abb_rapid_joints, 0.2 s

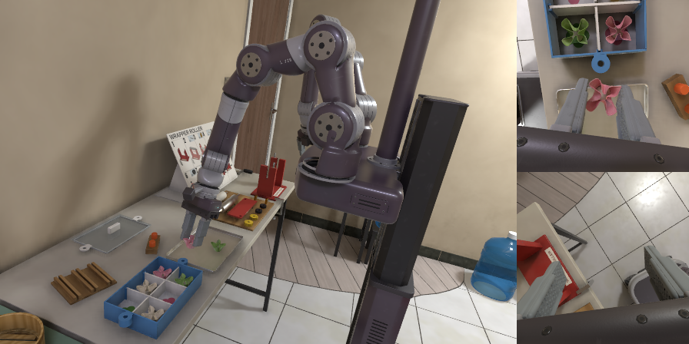R joints 36 33 6 146 66 -28 -172, 207 -418 231, -16 -42 -89, -94 35 0, 94. L joints -6 18 80 69 122 -21 140, 373 222 95, 7 29 -95, 98 -19 1, 36. Torso joints 864. Base. Camera -31 905 575, 31 -89 -32, -92 -37 13
T_ROB_R: MoveAbsJ [36.5,32.6,5.8,145.9,66.4,-28.1,-171.7], vmax, fine, tool0;
T_ROB_R: g_MoveTo 94.0;
T_ROB_L: MoveAbsJ [-5.9,17.5,79.8,69.0,122.4,-20.5,140.3], vmax, fine, tool0;
T_ROB_L: g_MoveTo 35.8;
Set_torso [863.6];
Set_base [0.0,0.0,0.0];

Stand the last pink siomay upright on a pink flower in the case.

T_ROB_R: MoveAbsJ [36.4,32.6,5.8,145.9,66.5,-28.2,-171.7], vmax, fine, tool0;
T_ROB_L: MoveAbsJ [4.1,14.9,83.1,68.7,117.5,-19.7,140.8], vmax, fine, tool0;
T_ROB_L: g_MoveTo 33.3;
